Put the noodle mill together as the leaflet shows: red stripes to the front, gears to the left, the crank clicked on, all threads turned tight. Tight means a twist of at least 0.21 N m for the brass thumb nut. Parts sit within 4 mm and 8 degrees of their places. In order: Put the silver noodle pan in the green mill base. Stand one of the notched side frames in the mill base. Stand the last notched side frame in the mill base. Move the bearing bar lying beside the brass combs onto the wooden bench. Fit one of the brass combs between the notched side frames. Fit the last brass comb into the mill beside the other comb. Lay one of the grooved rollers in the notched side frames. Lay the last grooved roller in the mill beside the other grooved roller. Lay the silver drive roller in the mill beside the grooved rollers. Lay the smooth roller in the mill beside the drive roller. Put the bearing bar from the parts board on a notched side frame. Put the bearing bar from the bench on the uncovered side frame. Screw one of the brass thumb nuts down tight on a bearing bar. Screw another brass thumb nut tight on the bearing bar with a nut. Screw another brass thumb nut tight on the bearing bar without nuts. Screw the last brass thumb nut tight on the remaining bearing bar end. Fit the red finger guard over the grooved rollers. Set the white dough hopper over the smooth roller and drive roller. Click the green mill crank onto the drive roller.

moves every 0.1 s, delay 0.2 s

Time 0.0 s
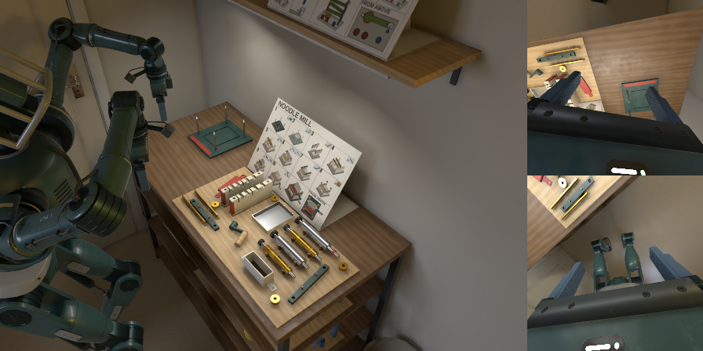C541 R419682460501600501525501403110e421640385 L412690552501600500474500597110e339632572

hold
R499501494500501500500
R499502484500502500500
R498503470500504500500
R497504459500506500500
R497505453500507500500e485511456
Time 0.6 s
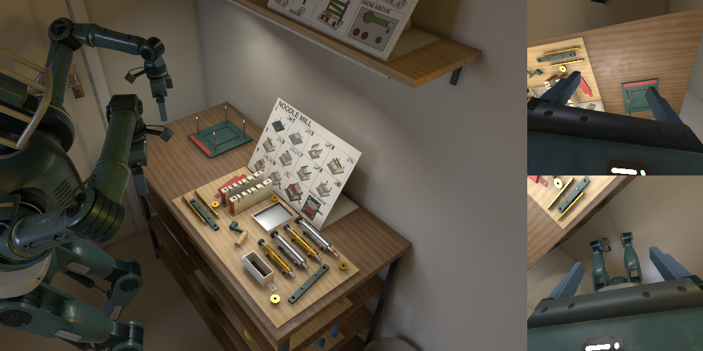C541 R419683455501600501523501403110e421641381 L412690552501600500474500597110e339632572

R497505452499507501500e481513455
R496505453499507501500e480516458
R496506453499506500500e478520459
R496506452499506500500e475522460
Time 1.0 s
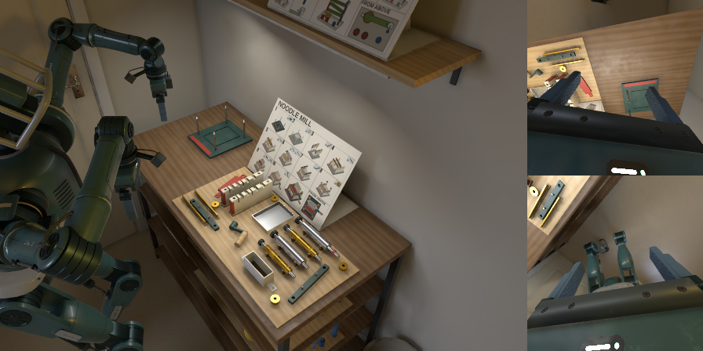C541 R418685434500600501512501401110e415646362 L412690552501600500474500597110e339632572

R497505452499507501500e473524463
R498504460499506501500e476521471
R498503473499504500500
R499502485
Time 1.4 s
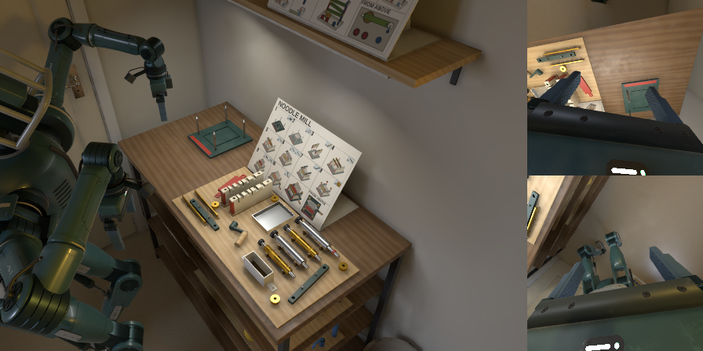C541 R417687413500600501502501400110e404656344 L412690552501600500474500597110e339632572

R500501494500501500500
R500500499
hold
hold
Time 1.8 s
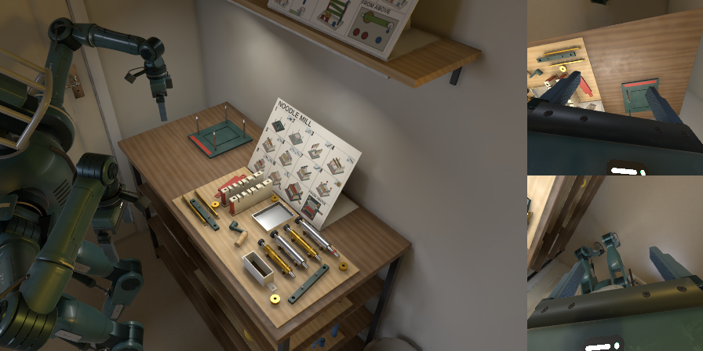C541 R416688407500600501499501400110e399661339 L412690552501600500474500597110e339632572

B502500495
B506502483
B511503467
B515504452
B519505441
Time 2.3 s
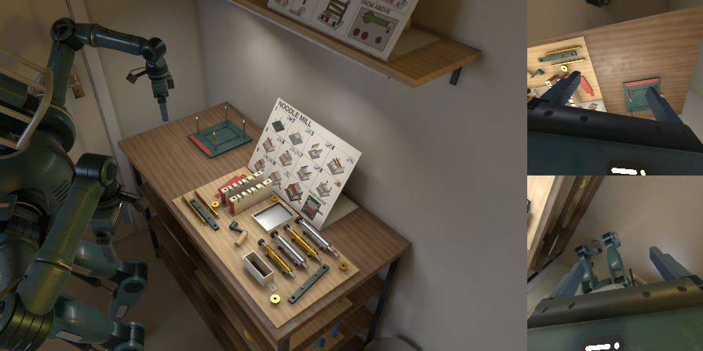C541 R416688406500600500497500400110e397660338 L415690551501600500476500597110e343632572

B521506435
B522506433
B520505437
B518504445
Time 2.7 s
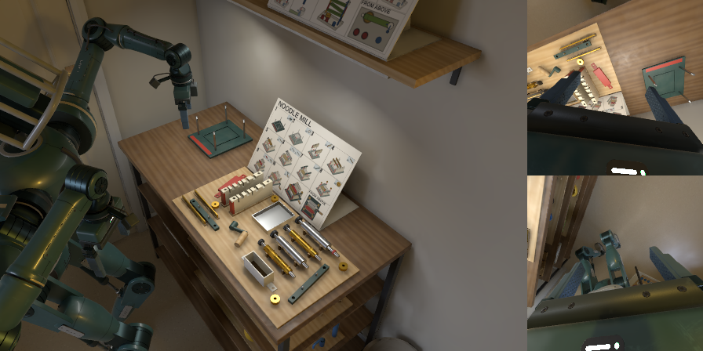C541 R414688395500600500477500403110e380660331 L441690537501600500496500600110e379632571

B514504457
B509503471
B504501487
hold
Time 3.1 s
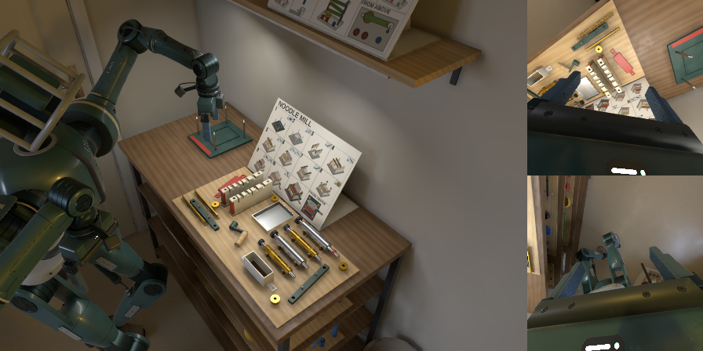C541 R411688386500600500463501407110e370660329 L458690523501600500510500599110e397632567

hold
hold
hold
hold
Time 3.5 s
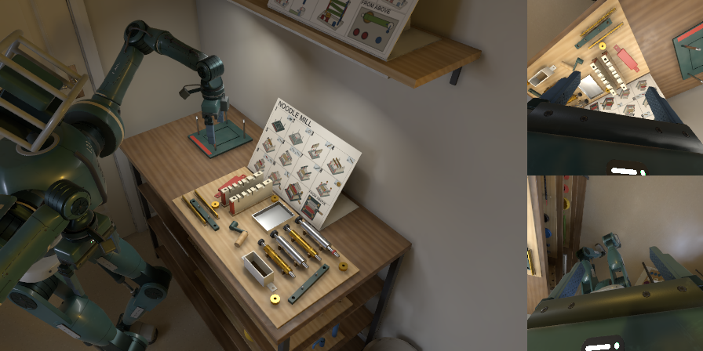C541 R410688385500600500461500408110e368660328 L460690521501600500513500599110e401632567

hold
L502499500500501499500
L505497500500502496500
L508495500501504493500
L512492500501506490500e493495499
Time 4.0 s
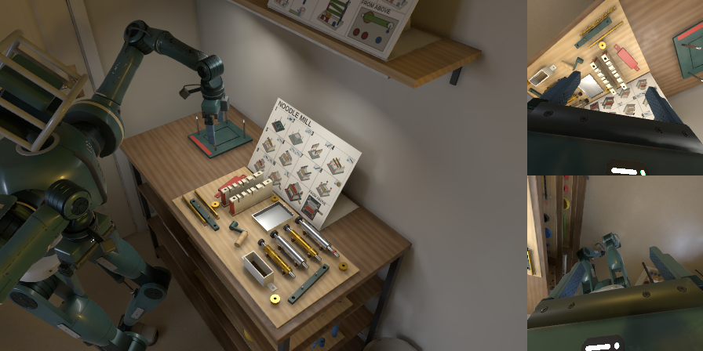C541 R410688385500600500461500408110e368660328 L462689521503600500514500599110e400632567

L515489500502507486500e490493499
L518484500503509483500e488493500
L521480500503512481500e487493501
L523474499505514478500e484492501
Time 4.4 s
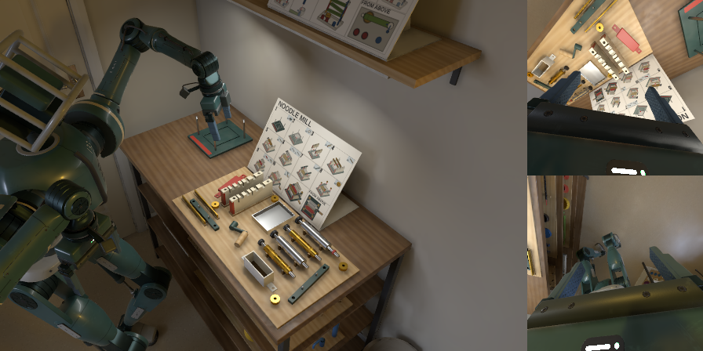C541 R410688385500600500461500408110e368660328 L467685521520598502522494597110e398630567

L523468497507516476500e482492500
L522461495508518474500e480493501
L520456493509519471500e477493502
L517452493511521470500e475495504
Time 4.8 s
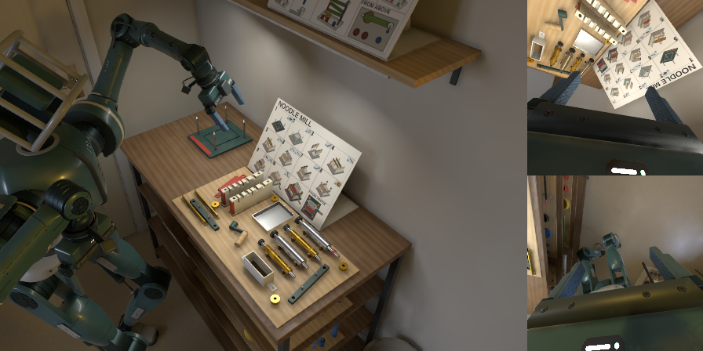C541 R410688385500600500461500408110e368660328 L477673520552585502539474589110e391627567

L513452496513522471500e475500508
L510457501513522472500e476507513
L507466507513521473500e477514518
L504477512512521474500e480523523
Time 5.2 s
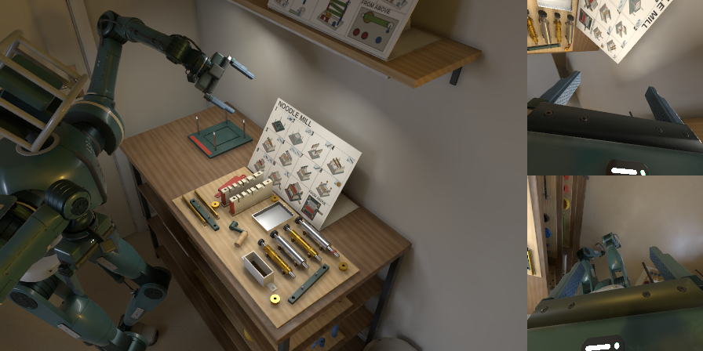C541 R410688385500600500461500408110e368660328 L484650518585551490545436563110e378626570

L502485512512521475500e484530526
L499487510513521473500e488535526
L495484505516521469500e491538525
L489480500519520464500e494540522
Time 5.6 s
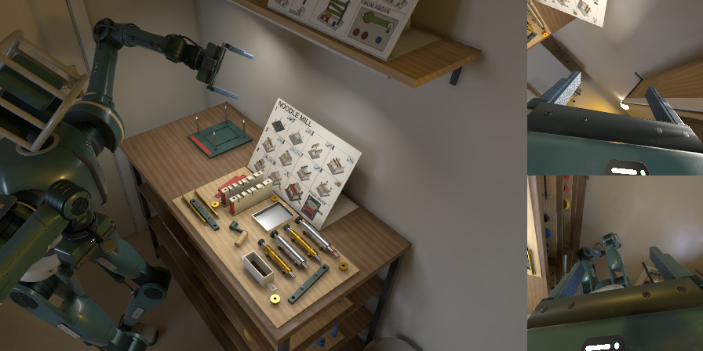C541 R410688385500600500461500408110e368660328 L485642523593523471533413538110e372634578

L482477495521519459500
L475480489523519456500
L469487481524518454500
L463496474524518453500
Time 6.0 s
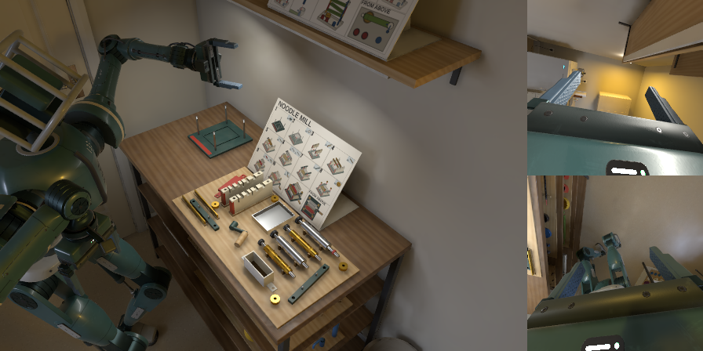C541 R410688385500600500461500408110e368661328 L479633522582485445484401504110e369652588

L458505469525518452500e518538506
L456513467524517451500e522533503
L458520469524517452500e524527500
L462527473524516453500
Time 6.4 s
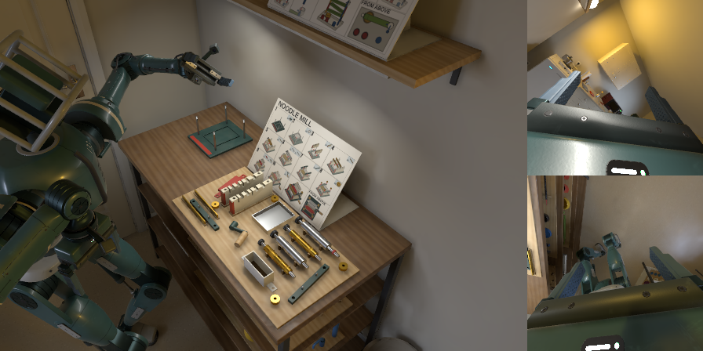C541 R410688385500600500461500408110e368660328 L462633510544466417422440484110e374670592

L468534477523515455500
Re500500500 L473539481523515456500e526513494
L479544486524516458500e526507494
L485547490524517460500e527506492
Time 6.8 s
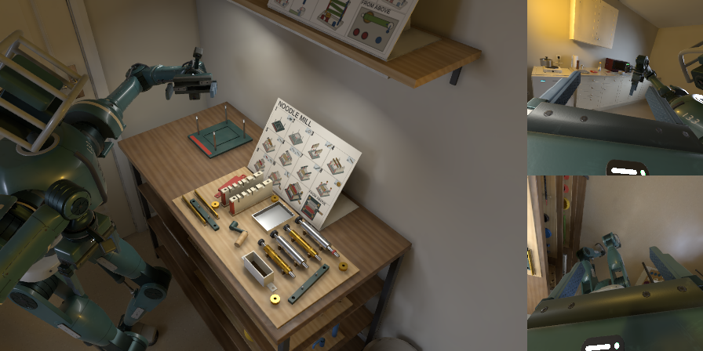C541 R410688385500600500461500408110e368661328 L446646498502484401401510496110e385680591

L493549495524517463500e527503491
L498549500525518465500e526500490
L503545505525518468500e525496490
L508541510525517472500e524493489
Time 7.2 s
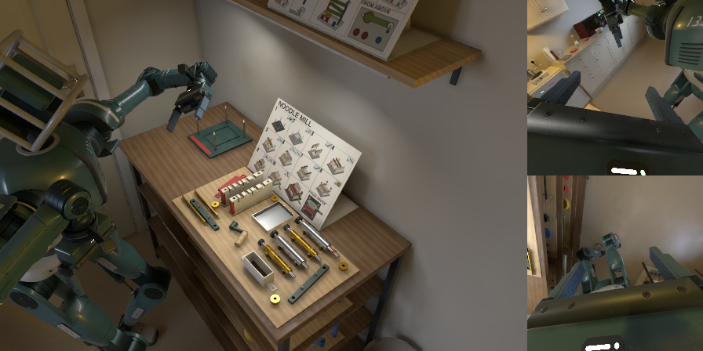C541 R410688385500600500461500408110e368660328 L441667494480528406427559534110e396683588

L513536514525516475500e522493489
Re500500500 L515531518525516477500e519491489
L517524520524515479500e517489489
L518517521523513482500e515487489
